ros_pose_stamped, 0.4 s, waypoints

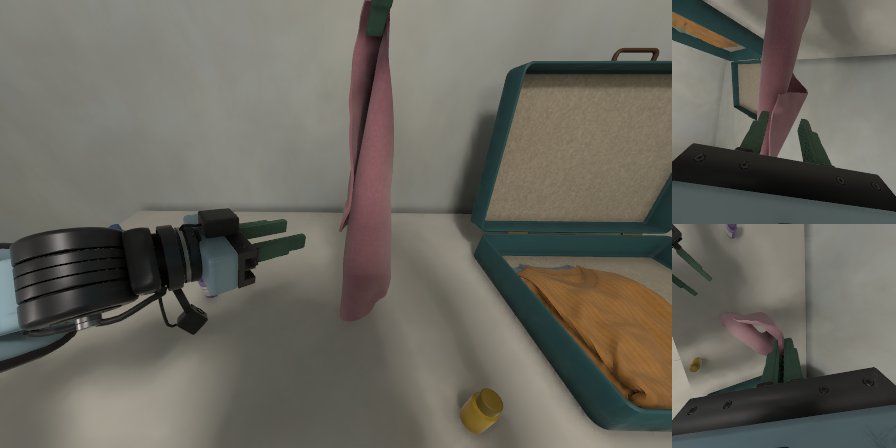R 574 -48 573, 47 14 -87, 86 14 49, 3. L 475 74 319, 64 -73 -26, 75 66 0, 41. Base. Head 0 34. Camera 205 0 522, 83 0 -57, 0 -100 0
right_pose: {position: {x: 0.5741, y: -0.0477, z: 0.5728}, orientation: {x: 0.620, y: 0.743, z: 0.209, w: 0.141}}
right_gripper: {position: 0.0030}
left_pose: {position: {x: 0.4750, y: 0.0736, z: 0.3187}, orientation: {x: 0.326, y: 0.723, z: -0.253, w: 0.554}}
left_gripper: {position: 0.0413}
base: {forward: 0.0000, left: 0.0000, turn_left: 0.000}
head: {pan: 0.000, tilt: 0.600}

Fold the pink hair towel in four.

right_pose: {position: {x: 0.5766, y: -0.0479, z: 0.5720}, orientation: {x: 0.631, y: 0.733, z: 0.216, w: 0.136}}
right_gripper: {position: 0.0000}
left_pose: {position: {x: 0.4740, y: 0.0700, z: 0.3250}, orientation: {x: 0.325, y: 0.720, z: -0.255, w: 0.557}}
base: {forward: 0.0000, left: 0.0001, turn_left: 0.000}
